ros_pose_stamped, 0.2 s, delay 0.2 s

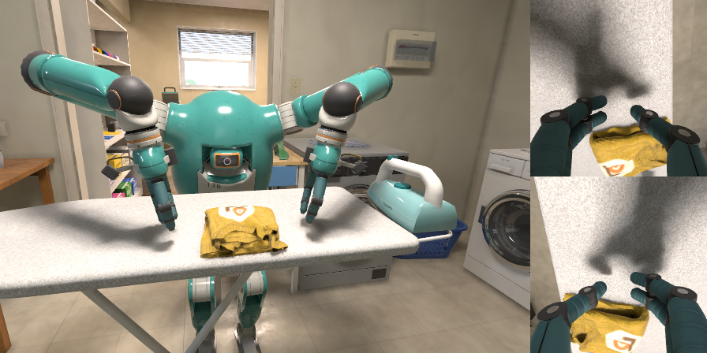R 547 -156 921, 1 20 -98, -98 -18 -4, 30, tips 0 -24 145, 12 23 146, -12 23 147. L 566 132 922, -1 -21 -98, 95 -31 6, 30, tips 0 24 145, 12 -23 147, -12 -23 147. Camera 1114 -94 1165, -94 22 -28, 22 98 2
right_pose: {position: {x: 0.5471, y: -0.1564, z: 0.9212}, orientation: {x: -0.766, y: 0.635, z: 0.062, w: 0.080}}
right_gripper: {position: 0.0302}
right_thumb: {thumb_x: 0.0000, thumb_y: -0.0242, thumb_z: 0.1454}
right_index: {index_x: 0.0115, index_y: 0.0230, index_z: 0.1464}
right_middle: {middle_x: -0.0115, middle_y: 0.0232, middle_z: 0.1465}
left_pose: {position: {x: 0.5661, y: 0.1324, z: 0.9220}, orientation: {x: 0.807, y: 0.581, z: -0.066, w: 0.082}}
left_gripper: {position: 0.0297}
left_thumb: {thumb_x: 0.0000, thumb_y: 0.0239, thumb_z: 0.1453}
left_index: {index_x: 0.0115, index_y: -0.0229, index_z: 0.1466}
left_middle: {middle_x: -0.0115, middle_y: -0.0229, middle_z: 0.1465}

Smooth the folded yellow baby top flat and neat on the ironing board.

right_pose: {position: {x: 0.5527, y: -0.1641, z: 0.9267}, orientation: {x: -0.764, y: 0.634, z: 0.074, w: 0.096}}
right_gripper: {position: 0.0304}
right_thumb: {thumb_x: 0.0000, thumb_y: -0.0243, thumb_z: 0.1454}
right_index: {index_x: 0.0115, index_y: 0.0232, index_z: 0.1465}
right_middle: {middle_x: -0.0115, middle_y: 0.0233, middle_z: 0.1465}
left_pose: {position: {x: 0.5734, y: 0.1405, z: 0.9273}, orientation: {x: 0.805, y: 0.580, z: -0.079, w: 0.096}}
left_gripper: {position: 0.0301}
left_thumb: {thumb_x: 0.0000, thumb_y: 0.0240, thumb_z: 0.1453}
left_index: {index_x: 0.0115, index_y: -0.0232, index_z: 0.1466}
left_middle: {middle_x: -0.0115, middle_y: -0.0231, middle_z: 0.1465}
